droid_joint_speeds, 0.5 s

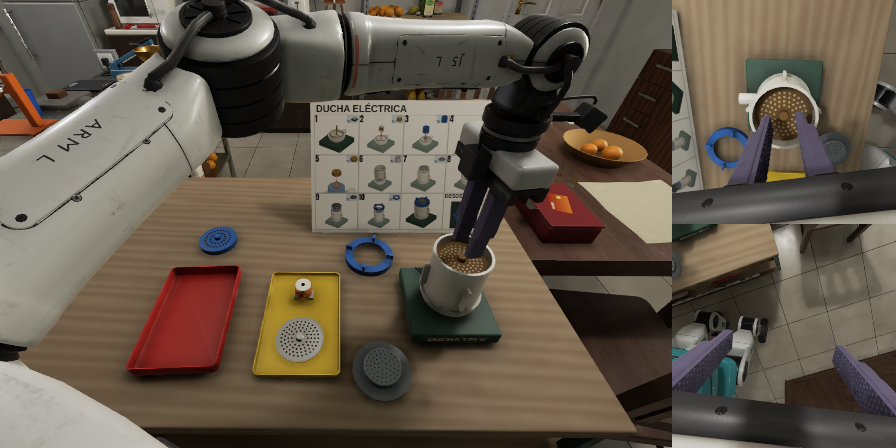R joints 7 137 24 105 -35 101 -152, 301 -322 403, 0 0 -100, 0 -100 0, 128. L joints 106 3 -104 59 -70 88 0, 545 12 175, -1 0 -100, -80 -60 1, 30. Torso joints 372. Base. Head 27 41. Camera 145 38 509, 67 34 -66, 45 -89 0

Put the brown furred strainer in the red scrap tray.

[0.00, 0.00, 0.00, 0.00, 0.00, 0.00, 0.00, 0.00, -0.06, 0.00, -0.10, 0.05, 0.01, -0.13, 0.02, 0.77, 0.001, 0.000, 0.000, 0.000, 0.00, 0.00]
